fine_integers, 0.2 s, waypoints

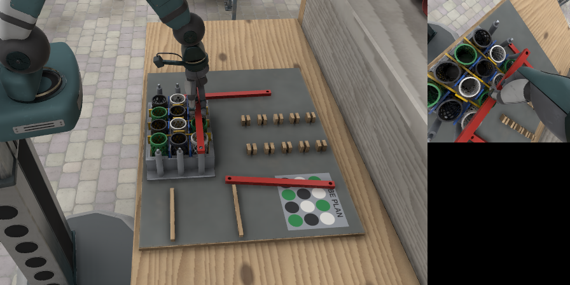R 450 -79 129, -1 -60 -80, 28 76 -58, 0, tips 35 57 114, 21 42 64, 5 49 120. Base. Camera 262 -868 843, 20 67 -71, 96 -26 2
44979,-7901,12920,4199,28737,-9623,0,3458,5744,11422,2089,4201,6353,484,4914,12030,0,0,0

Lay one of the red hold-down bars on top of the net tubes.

44986,-7896,12465,4201,28725,-9631,0,3073,6009,11307,2080,4119,6407,472,4824,11993,-17,0,-5
